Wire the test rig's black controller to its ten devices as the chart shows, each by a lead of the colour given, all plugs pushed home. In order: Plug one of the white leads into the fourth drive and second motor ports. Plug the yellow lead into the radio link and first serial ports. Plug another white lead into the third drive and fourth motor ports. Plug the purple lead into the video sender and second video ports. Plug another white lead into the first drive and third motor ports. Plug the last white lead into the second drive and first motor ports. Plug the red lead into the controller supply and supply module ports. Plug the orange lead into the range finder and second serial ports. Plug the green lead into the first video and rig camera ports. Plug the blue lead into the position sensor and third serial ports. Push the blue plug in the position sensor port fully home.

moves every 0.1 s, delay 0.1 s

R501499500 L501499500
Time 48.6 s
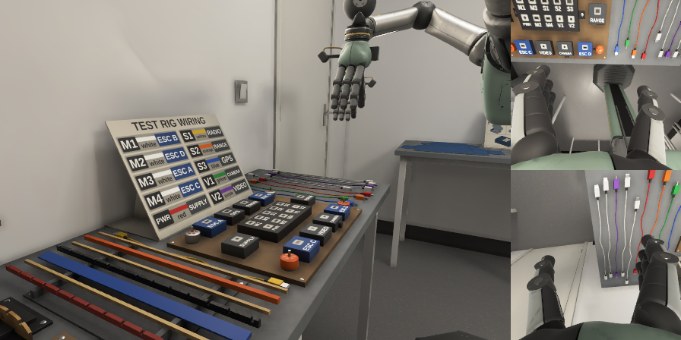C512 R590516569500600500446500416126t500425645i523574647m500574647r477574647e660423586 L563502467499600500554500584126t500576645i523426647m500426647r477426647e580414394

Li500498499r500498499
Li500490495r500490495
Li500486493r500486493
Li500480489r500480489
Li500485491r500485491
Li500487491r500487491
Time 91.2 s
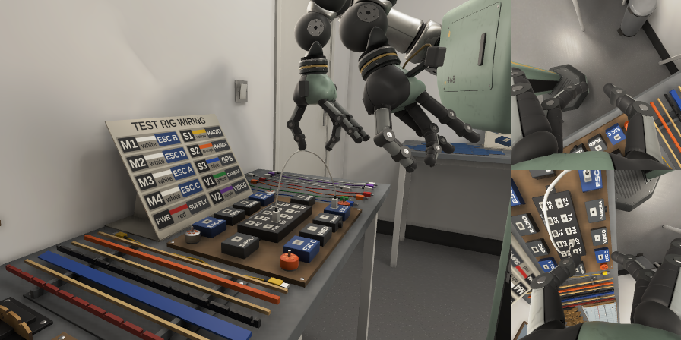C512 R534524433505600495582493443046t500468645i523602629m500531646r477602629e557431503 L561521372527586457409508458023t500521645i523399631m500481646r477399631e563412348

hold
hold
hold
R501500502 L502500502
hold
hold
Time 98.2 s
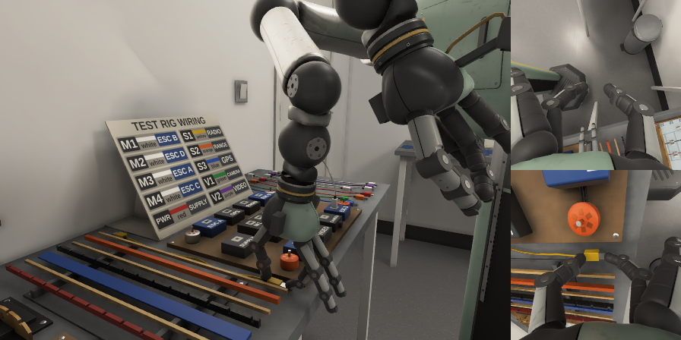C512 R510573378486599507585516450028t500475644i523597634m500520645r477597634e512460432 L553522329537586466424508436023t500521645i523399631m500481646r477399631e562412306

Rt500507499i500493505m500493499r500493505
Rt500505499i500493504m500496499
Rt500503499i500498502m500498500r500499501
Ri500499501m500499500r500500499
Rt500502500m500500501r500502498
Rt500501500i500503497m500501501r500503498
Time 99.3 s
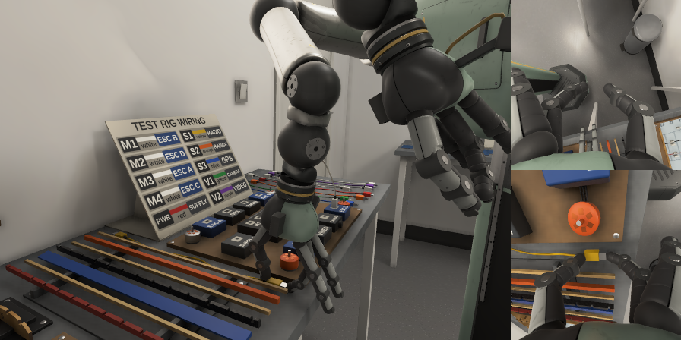C512 R510573378486599508585516450032t500475645i523595635m500524647r477595635e512460432 L553522329537586466424508436023t500521645i523399631m500481646r477399631e562412306

R501500501500500499500t500503499m500493498r500504497
R501501501499500498500t500505499i500499501m500490497r500501499
Ri500497502m500490497r500501499
R501500501499500499500i500497502
R500501501t500506498i500497502m500493498r500501499
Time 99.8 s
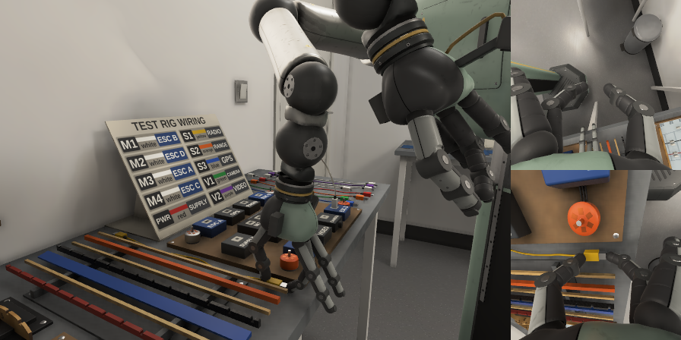C512 R510574378488599507585514450031t500475645i523596635m500523646r477596635e511460433 L553522329537586466424508436023t500521645i523399631m500481646r477399631e562412306

Ri500497502
R501501501
R501501501t500506499
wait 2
R501499501
R501497501
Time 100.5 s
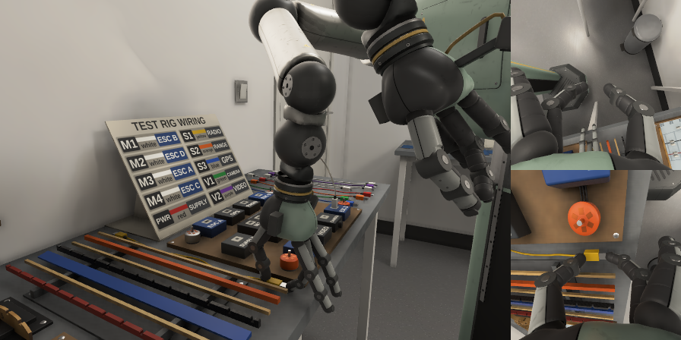C512 R510573378488599506585513450030t500475645i523592637m500523646r477593637e511460433 L553522329537586466424508436023t500521645i523399631m500481646r477399631e562412306

R501495501
R501494501m500494499
R501494501
R501494501t500498501i500510492m500504502r500510491
Rt500496501
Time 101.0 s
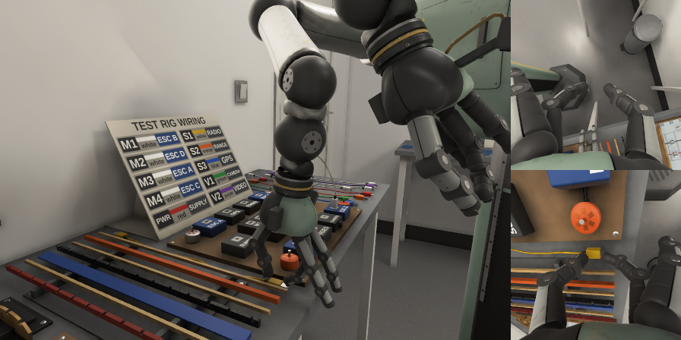C512 R510571378489599506585513450019t500480644i523592637m500517645r477594637e511458434 L553522329537586466424508436023t500521645i523399631m500481646r477399631e562412306

Ri500509493
Rr500507494
Rr500504496
R501499501500499499500t500497500m500502500r500504496
R500499501499495498500t500494500m500506500r500501499
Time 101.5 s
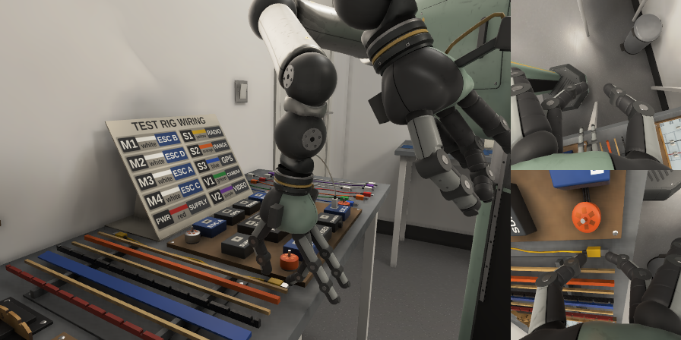C512 R510571378489599506585513450028t500476645i523603629m500522647r477601630e511458434 L553522329537586466424508436023t500521645i523399631m500481646r477399631e562412306

R499499500498492496500t500491500m500508500r500501499
R499499500497490495500t500493500m500507500
R499499500497489494500
R499499500498489494500
R499499500498490495500
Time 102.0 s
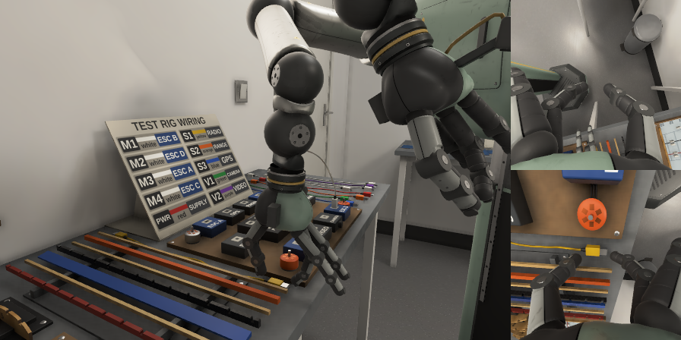C512 R510570378496600502593505463045t500468645i523603629m500530647r477602629e510458438 L553522329537586466424508436023t500521645i523399631m500481646r477399631e562412306

R500501500499494497500
R500504501499498498500
R501507501
R501509501
R501507501
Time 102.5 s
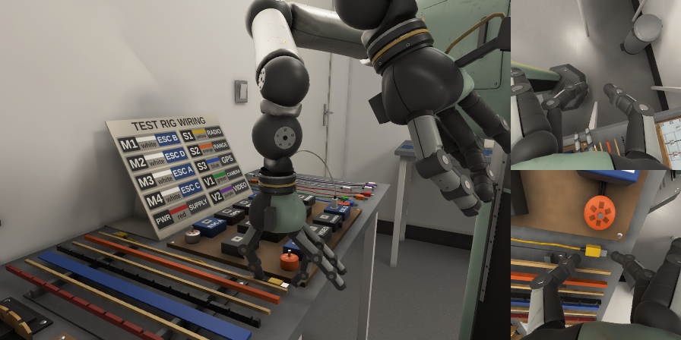C512 R509572377501600500596499472046t500468645i523603629m500531647r477603629e509459440 L553522329537586466424508436023t500521645i523399631m500481646r477399631e562412306

R501504501
hold
R501500501
hold
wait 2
R501500501500500501500t500502500m500497500
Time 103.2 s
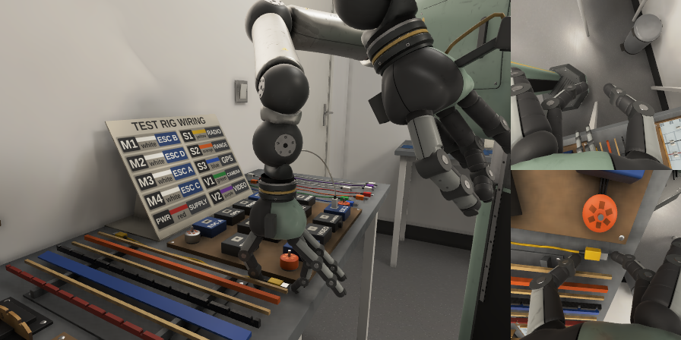C512 R509574377501600500596499472046t500467645i523603629m500531647r477603629e509461439 L553522329537586466424508436023t500521645i523399631m500481646r477399631e562412306

R502501502t500505500m500495500
R501500502500500501500
Rt500505500m500495500
Rt500505499i500499501m500492498r500500501
Rt500515496i500496504m500476492r500496504
